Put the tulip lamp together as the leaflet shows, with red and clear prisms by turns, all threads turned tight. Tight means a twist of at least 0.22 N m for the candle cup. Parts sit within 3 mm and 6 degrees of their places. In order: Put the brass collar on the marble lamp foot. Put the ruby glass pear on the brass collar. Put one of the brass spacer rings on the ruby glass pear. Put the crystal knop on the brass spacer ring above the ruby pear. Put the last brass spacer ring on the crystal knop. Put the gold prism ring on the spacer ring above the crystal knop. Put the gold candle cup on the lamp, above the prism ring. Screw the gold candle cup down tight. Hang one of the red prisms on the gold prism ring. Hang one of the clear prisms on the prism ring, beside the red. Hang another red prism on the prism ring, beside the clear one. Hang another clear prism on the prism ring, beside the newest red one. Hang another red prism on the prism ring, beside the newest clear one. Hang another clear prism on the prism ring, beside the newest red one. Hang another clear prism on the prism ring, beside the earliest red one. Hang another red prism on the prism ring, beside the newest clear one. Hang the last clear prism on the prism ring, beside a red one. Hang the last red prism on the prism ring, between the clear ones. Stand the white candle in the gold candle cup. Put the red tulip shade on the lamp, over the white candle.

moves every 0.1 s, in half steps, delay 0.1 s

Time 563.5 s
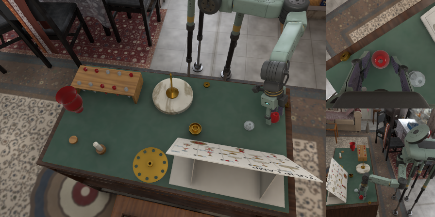C561 R595720354525594476429500429047e621669449

hold
hold
hold
hold
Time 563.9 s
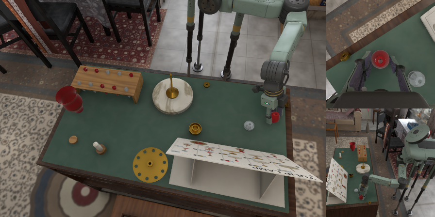C561 R595720354525594476429500429045e621669449

R500500500500500500490
hold
hold
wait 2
R496482501500502500500
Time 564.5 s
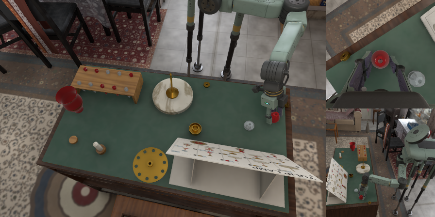C561 R595720354525594476429500429045e621669449

R487464504500506500500
R466450511500512500500
R443444520500518500500
R426448526500520500500
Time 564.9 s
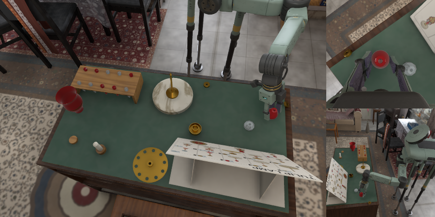C561 R588710356522594474424500435045e620664449

R415450528500522500500e490482488
R413456530502524500500
R411460530502526500500
R407460531500528500500
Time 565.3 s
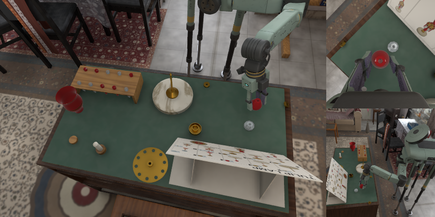C561 R569700363517594470413500451045e618659447

R409460531500526500500
R411460530502526500500
R409462531502528502500
R409462531500530502500
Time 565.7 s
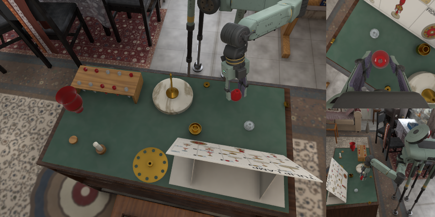C561 R549691369511594467405500470045e613654442

R409460529500528500500
R409460529500528500500
R411460531500528500500
R411460531502528502500
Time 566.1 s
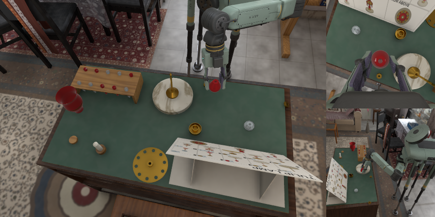C561 R528683376504594465400501491045e605648435

R409460531502526502500
R409462529500526500500
R411462530498524500500
R417466530500522502500
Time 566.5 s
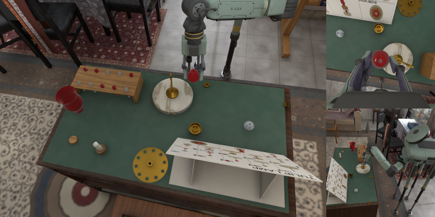C561 R508674383497594466401501510045e594642428

R419470529500520502500
R434484523500516500500
R447496519500512500500
R466506511500508502500
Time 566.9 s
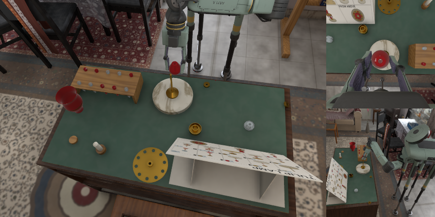C561 R493670388493594466403501523045e583639423

R483512504
R496510501500502500500
hold
hold
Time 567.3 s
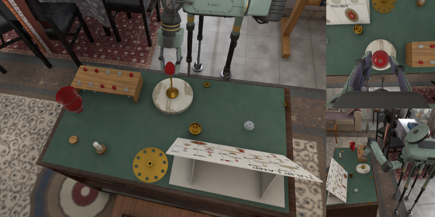C561 R491672389492594466403500525045e582640422

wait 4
R500500500
R500504500500502502500
R502510500501502504500
R502510498
R500510498
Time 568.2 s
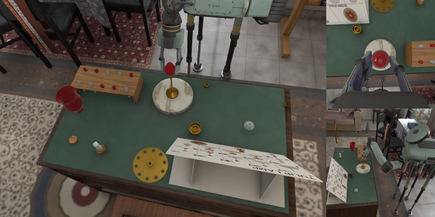C561 R491674389490594467403498526045e584641422

R500510500
R500510502
R500510500
R500510500
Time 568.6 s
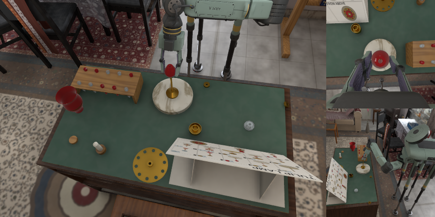C561 R491676389490594467403498526045e584642421

R500510500
R500506500
hold
R500500500
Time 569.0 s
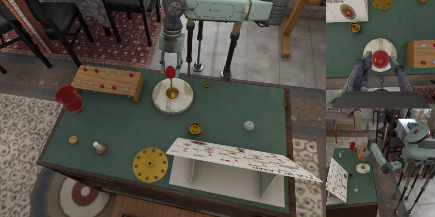C561 R491678389490594467403498526045e584643421

hold
hold
R500514500
R500532500
R500548500
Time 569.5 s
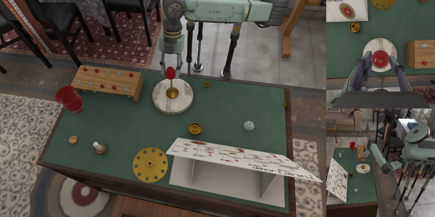C561 R491683389490594467403498526045e585645421

R502556502
R500558502
R500558500
R500556500
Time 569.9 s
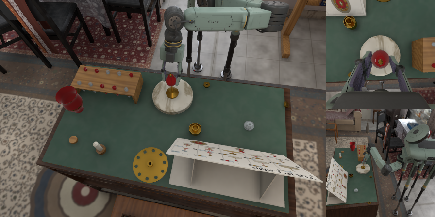C561 R491695389490594467403499526045e586650419

R502546502
R500536502
R500530500e501520494
R500520500500500500500
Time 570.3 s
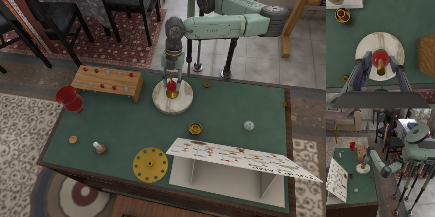C561 R491704389490594467403499526045e587654418

R500512500
R500506502
hold
hold
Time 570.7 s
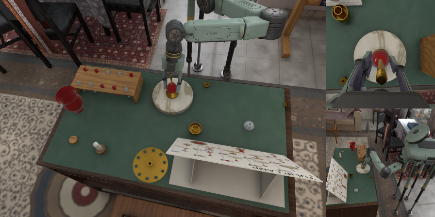C561 R491706389490594467403499526045e587655418

R500500500500500500515
hold
hold
hold
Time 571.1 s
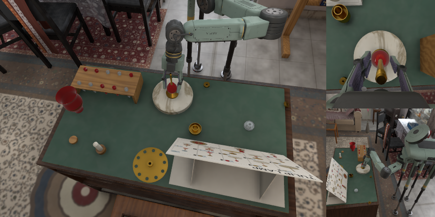C561 R491706389490594467403499526058e587655418

hold
hold
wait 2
R503484507
R506468513500500500489
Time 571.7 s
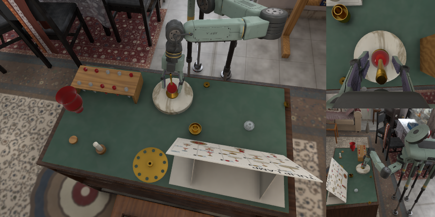C561 R491704389490594467403499526061e587655418

R511458520504500499500
R519458525507498497500
R540476532510498497500
R561498539515498496500
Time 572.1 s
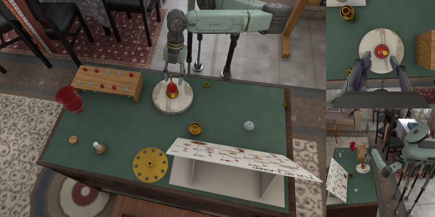C561 R497696395491595471403499525050e591651422

R575514539517498494500
R586524537519498493500
R591528529521498493500
R594528520523498493500
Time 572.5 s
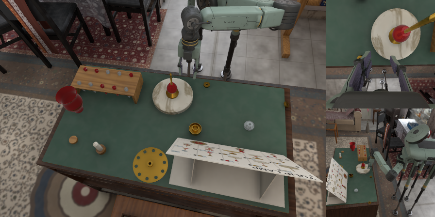C561 R514700403496599484403500523050e604657431

R586530504521498495500
R572534492517498494500
R550538489513498496500
R530540490510498497500
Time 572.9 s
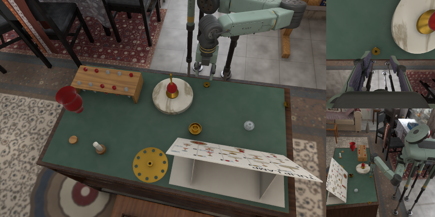C561 R531709402498600498402499521050e613664438

R515534494507498497500
R504522499
R500510500500500498500
hold
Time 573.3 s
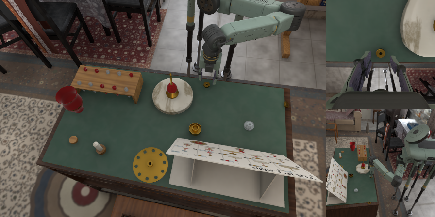C561 R532713402500600500402500521050e613666438

hold
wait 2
R500516498
R500530498
R500534500
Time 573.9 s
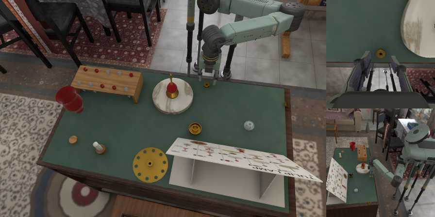C561 R532715401500600500402500521049e613668438

R500534500
R500526500
R500514500
R500506500
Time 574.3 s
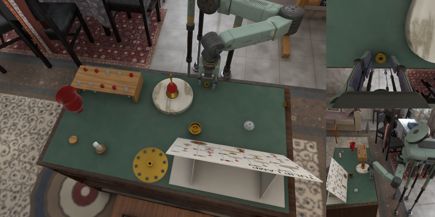C561 R532722401500600500402500521050e614671438

hold
hold
R500500500502500500470
hold
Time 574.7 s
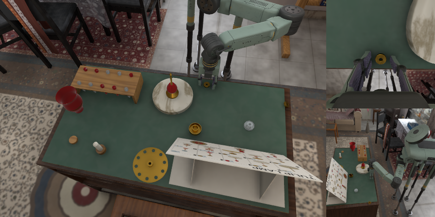C561 R532722401500600500402500521049e614671438

R500500500500500500500
hold
hold
hold
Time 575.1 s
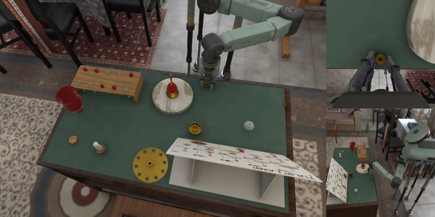C561 R532722401500600500402500521028e614671438

hold
hold
hold
hold
R498480500
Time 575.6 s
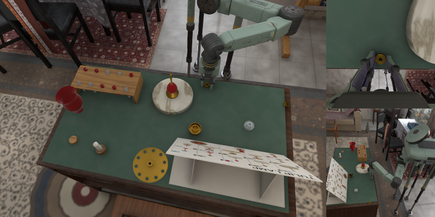C561 R532722401500600500402500521028e614671438

R498458500
R498438500
R496422499e492442503
R488410496e485416506
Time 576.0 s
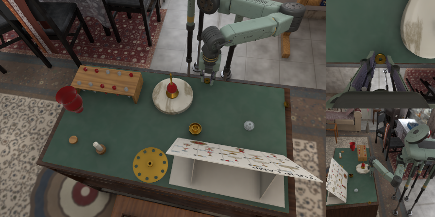C561 R531709401500600500402500521028e612663438

R481406493e474426496
R464410487e461444478
R446422482e446450466
R430436478
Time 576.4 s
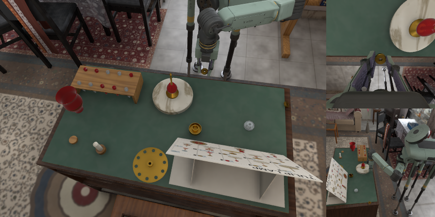C561 R523689398500600500402500521028e604648434

R421444474
R417448472e420474450
R417450472e418482452
R423456475e424480465
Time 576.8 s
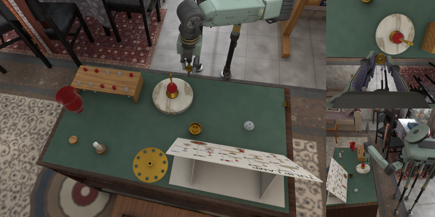C561 R503676392500600501402500521028e586642423

R430462478
R440476481
R454494485
R475508492
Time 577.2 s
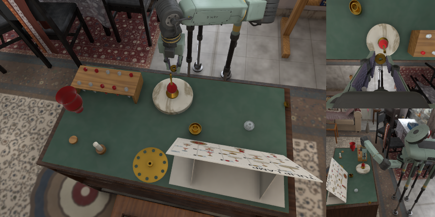C561 R492672388500600501402500521028e573638418

R490516497
hold
R500504498
hold
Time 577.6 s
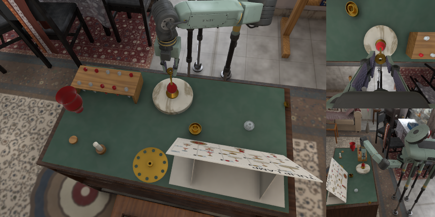C561 R491674388500600500402500521028e572639418

R500500500
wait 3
R500502500
R500506500
R498508500
R500510500
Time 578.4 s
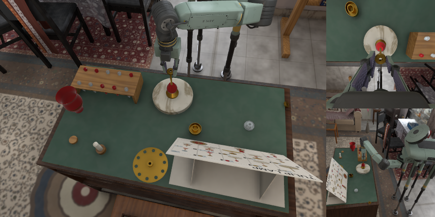C561 R491675388500600500402500521028e572640417

R500510500
R500510500
R500510500
R500512502
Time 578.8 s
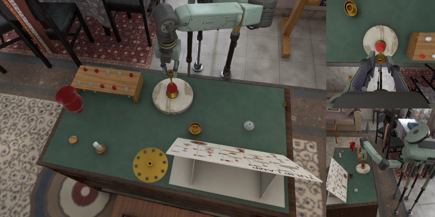C561 R491677388500600500402500521028e573640417

R500516500
R500518500
R500512502
hold
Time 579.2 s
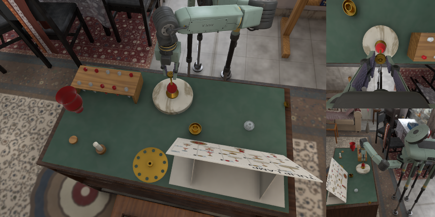C561 R491680388500600500402500521028e573642417

hold
R500518502
R500536502
R500546502
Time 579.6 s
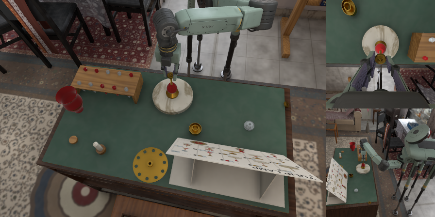C561 R491684387500600500402500521028e574643416

R499548504
R502544502
R502536502
R500526502
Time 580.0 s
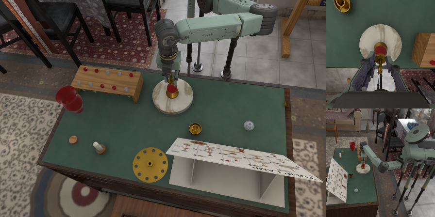C561 R491693387500600500402500521028e575648415

R499516504
R499508504
hold
hold
R500500500500500500500
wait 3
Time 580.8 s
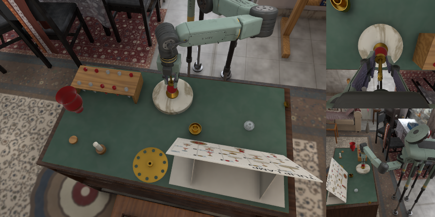C561 R491695387500600500402500521028e576649415

R500500500500500500515
hold
hold
hold
hold
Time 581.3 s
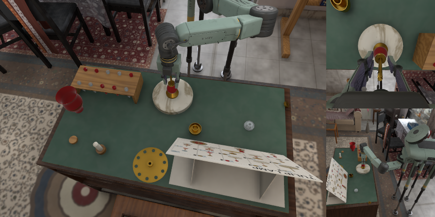C561 R491695387500600500402500521043e576649415

hold
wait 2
R500482502
R499460504
R500432502
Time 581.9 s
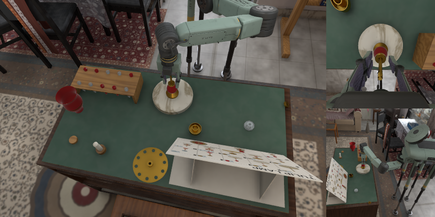C561 R491692388500600500402500521043e575647415

R502414498500500500517
R509412495500496500500
R520418489500490500500
R542450478500488500500
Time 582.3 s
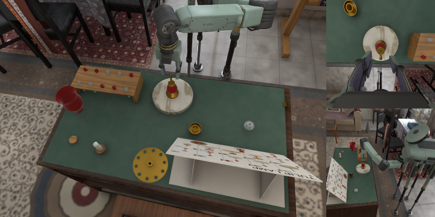C561 R492674387500600499402500519052e573639418

R566482465500486500500
R581512455500482500500
R586530452500480500500
R588538452500480498500e554520520
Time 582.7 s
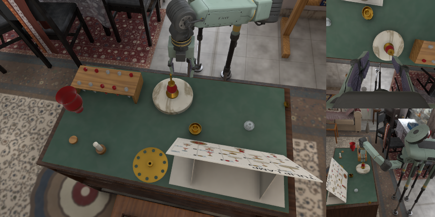C561 R507671379499600500400499507060e583641422

R588540452500480498500e548518519
R590542452500478500500e546522519
R587542454500478500500
R586540454500478498500
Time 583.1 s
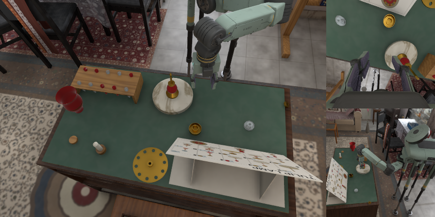C561 R527680369499600500400499490060e593646426

R588540452500478498500
R586540454498478500500
R587542454498478500500
R586542454498480500500
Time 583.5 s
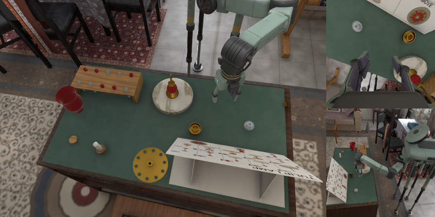C561 R546690358499600500404500474060e600652428

R584542453500480498500
R577548457500482498500
R568554463498484500500
R548554475498488500500
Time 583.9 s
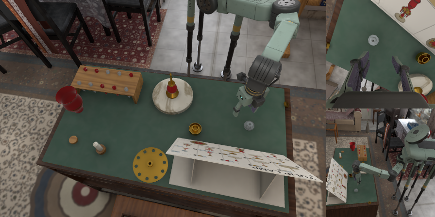C561 R564700349500600501408500460060e602658428

R529550484498490498500
R513538492498494498500
R504524499500496500500
R500512500
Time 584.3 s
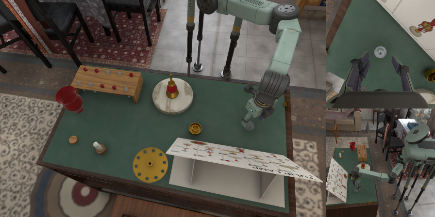C561 R570710346500600500411500454060e603662428

hold
hold
hold
hold
R500518498
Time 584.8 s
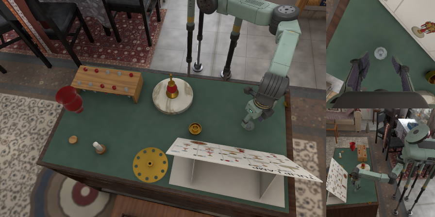C561 R570710346500600500411500454060e604662428

R500534498498500500500
R500542500
R498538500
R500528500
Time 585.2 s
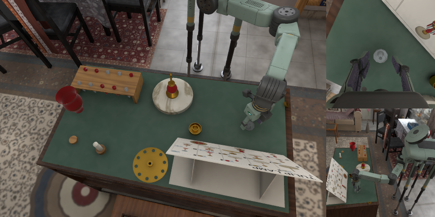C561 R570718345500600499411500454060e605666429

R500516500
R500508500
hold
hold
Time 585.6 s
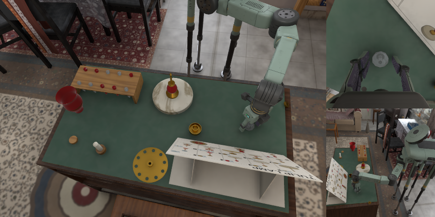C561 R570721345500600499411500454060e605667429

R500500500500500500471
hold
hold
hold
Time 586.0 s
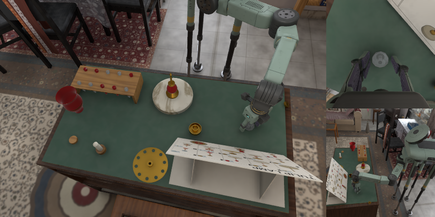C561 R570721345500600499411500454045e605667429

hold
hold
hold
hold
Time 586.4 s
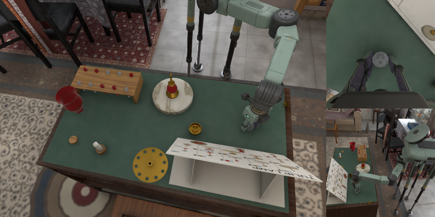C561 R570721345500600499411500454040e605667429

hold
hold
R500480500500502500500
R495456503500506500500
R480434511500512500500
